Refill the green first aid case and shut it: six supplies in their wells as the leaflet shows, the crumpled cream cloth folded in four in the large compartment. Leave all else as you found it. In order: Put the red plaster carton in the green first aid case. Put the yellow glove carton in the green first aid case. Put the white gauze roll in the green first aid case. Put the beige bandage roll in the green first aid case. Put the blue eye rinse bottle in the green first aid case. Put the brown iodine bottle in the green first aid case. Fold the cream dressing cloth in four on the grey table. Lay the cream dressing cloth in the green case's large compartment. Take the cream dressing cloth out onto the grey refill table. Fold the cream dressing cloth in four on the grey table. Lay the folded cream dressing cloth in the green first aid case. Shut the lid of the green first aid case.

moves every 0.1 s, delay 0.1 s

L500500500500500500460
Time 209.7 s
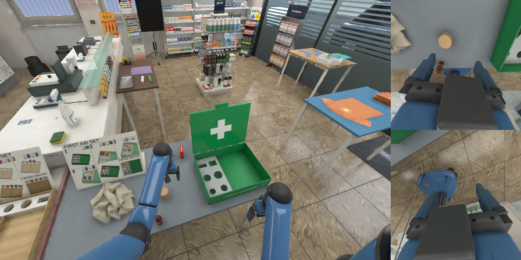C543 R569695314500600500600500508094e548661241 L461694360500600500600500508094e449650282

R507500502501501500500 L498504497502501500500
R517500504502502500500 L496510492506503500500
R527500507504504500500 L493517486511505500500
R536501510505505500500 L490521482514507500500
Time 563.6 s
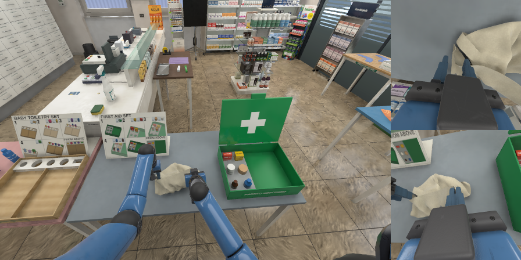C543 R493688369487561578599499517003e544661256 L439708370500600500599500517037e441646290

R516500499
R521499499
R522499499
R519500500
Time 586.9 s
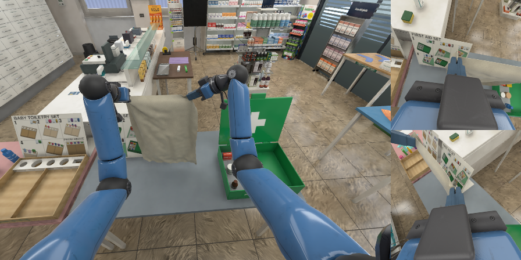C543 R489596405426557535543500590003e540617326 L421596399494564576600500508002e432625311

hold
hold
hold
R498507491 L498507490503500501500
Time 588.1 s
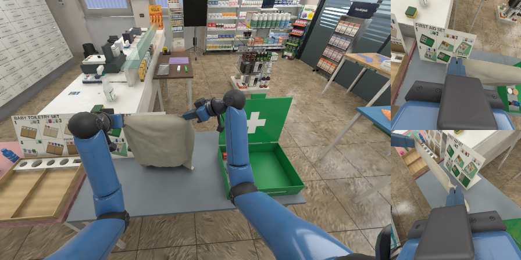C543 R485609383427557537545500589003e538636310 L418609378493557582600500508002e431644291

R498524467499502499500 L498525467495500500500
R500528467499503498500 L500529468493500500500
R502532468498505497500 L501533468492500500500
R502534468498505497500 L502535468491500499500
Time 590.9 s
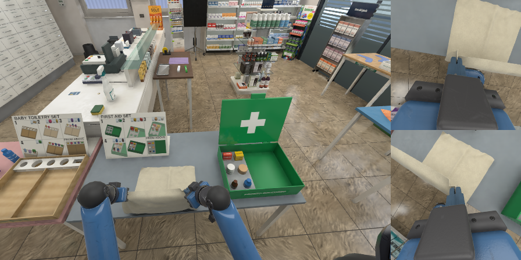C543 R487672334456578544571501570003e551662247 L420672328497592539600500508002e441662242

R499518535487506489500 L499518535495500500500
R500520536488507490500 L499520536495500500500
R499522537490508491500 L499523538496500500500
R499524536491509492500 L498524537497500499500
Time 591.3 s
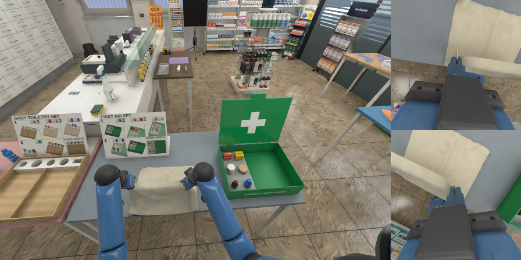C543 R487681349473591531577502563003e539659267 L420681344497595530600500508002e438660256

R499524535493509494500 L498525535497500499500
R499525533496509496500 L499526532
R499526531498510497500 L499526531
R499527530499510499500 L499527530500500501500
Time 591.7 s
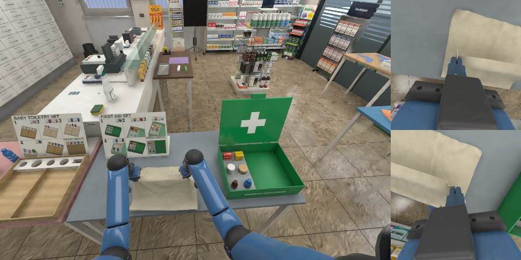C543 R486692365485596523585501552003e531653282 L419692359498597526600500508002e436656269

R499528530500510500500 L499528530
R499528530501511500500 L499528530
R499527529501511500500 L499527529
R499523524501509500500 L499522523
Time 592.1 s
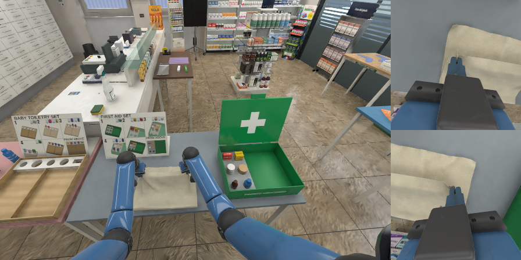C543 R485705379491597523592500538003e527646293 L418705373498597525600500508002e435652280

R499516517501506501500 L499516516
R499508508501503501500 L500508508
L500501502
L500499499
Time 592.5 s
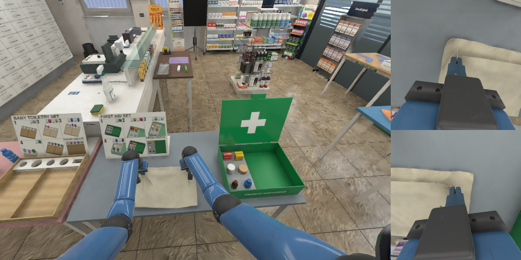C543 R485712386493597524596500529003e524639301 L418712380498597525600500508002e434647287

hold
hold
R500501501501501500500 L500501501
R500504503503503501500 L499504504
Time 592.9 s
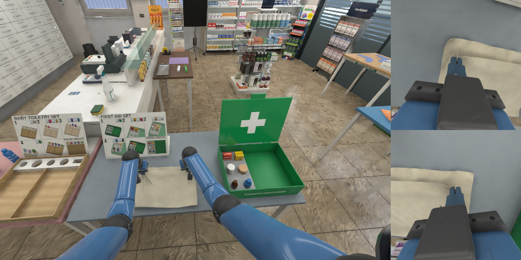C543 R485712386492597525596500529003e524640301 L418712381497597526600500508002e434647287

R500507506506506501500 L499507508
R500510507508508501500 L499510510
R501511508509509502500 L499511512
R501509507508508502500 L498510510
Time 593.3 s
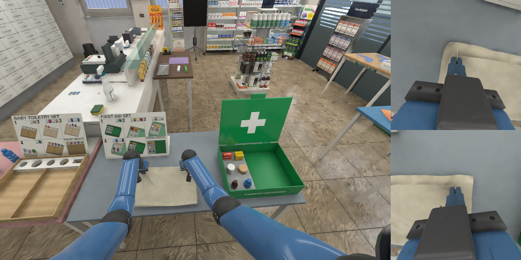C543 R485715389494594533598499521003e524641300 L418715384497597525600500508002e433644291

R501506505506506501517 L498507507500500500518
R504503503504503501500 L497503504
R508501502501501500537 L495500501501500500538
R512501501 L494500499
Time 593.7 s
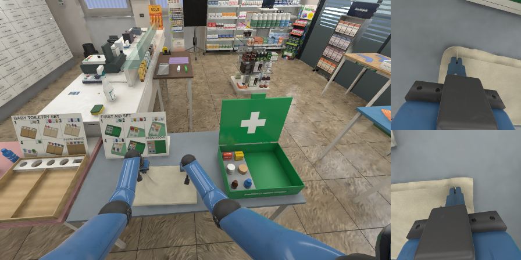C543 R485718391494591542599500512003e524642298 L417719387498597525600500508002e432640296

R510500501500500500500 L495500499
R506500499
R502498500 L499498500
R500491500 L500491499
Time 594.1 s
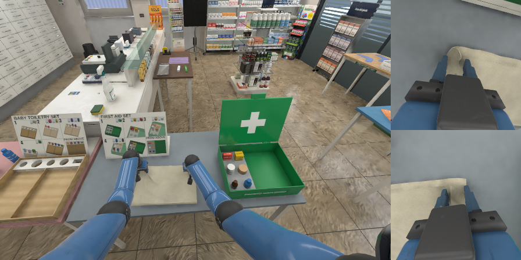C543 R489718391495591542599500512040e526643297 L415719387498597526600500508040e431641296

R499483500 L500484499
R499479499 L500479500
R500478499 L500478500
R501481500 L501481499
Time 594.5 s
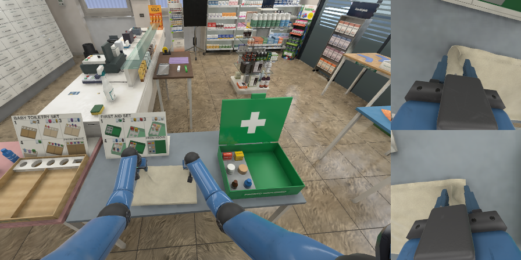C543 R489712391495591542599500512040e527644296 L415713387498596526600500508040e432642294

R500485501 L501485499
R500492500 L500492500
hold
hold
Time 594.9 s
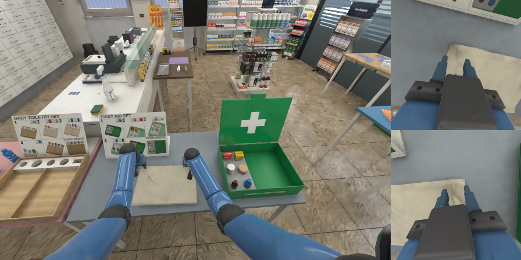C543 R489706391495591542599500512040e527645295 L415706387498596526600500508040e432643293

R500499500 L500499500
R499499498501500500530 L501499500499500500530
R493500490502500500500 L507499501
R487501481503501500500 L515500501498500500500
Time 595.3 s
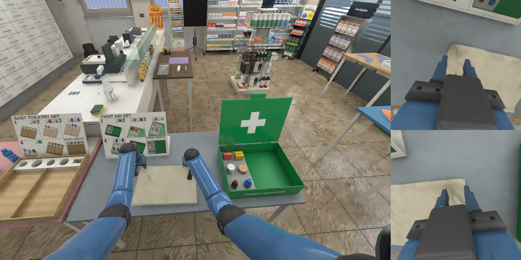C543 R489706391495590543599500512040e527645294 L415706387498597525600500508040e432643294

R480500472504501501500 L522500501497500500500
R476500466505501501500 L526500501497500499500
R474501463506501500500 L528500501496501499500
R473501463506501500500 L528500502496501500500
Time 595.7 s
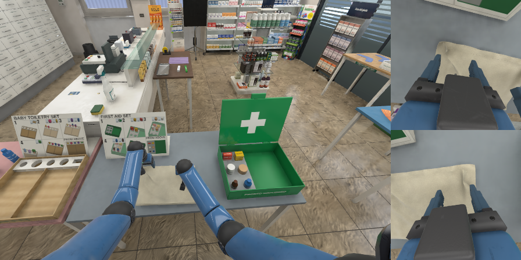C543 R480706378495587549599500511070e527651284 L425707388498598521600500508070e435641296

R473501463506501501500 L528500502496500500500
R473501463506501501500 L529500502496500499500
R473501463505501501500 L528499502496500499500
R474501463505501500500 L528500501496500500500
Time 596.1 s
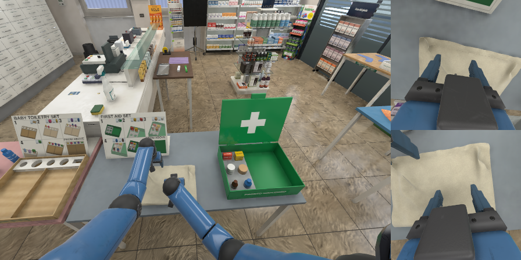C543 R468706361495582556600500509070e527655272 L438707389499599515600500508070e440638300

R475501465505501500500 L527500501497501500500
R477501467505501501500 L525500501497501500500
R481500474504501501500 L519500502497500500500
R487501482503500500500 L514500501
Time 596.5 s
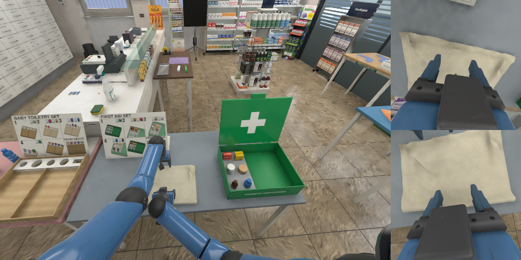C543 R457707346495578563600500507070e526657265 L449707389499600510600501507070e445634305

R493501491 L507499500499500499500
R498500497500500500500
hold
L500500500
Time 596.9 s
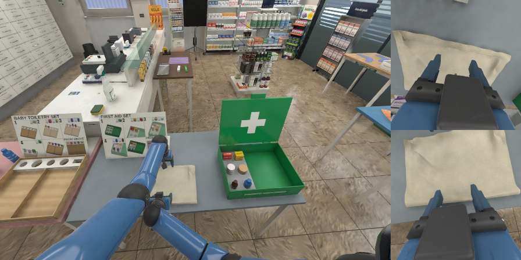C543 R455707343496576564600500507070e525657263 L452707389500600508600500507070e447631307

R500501500 L500502500
R500509500497500500500 L500509500502500500500
R500517500493500500500 L500518501504500500500
R500521500492500500500 L500524500504500501500
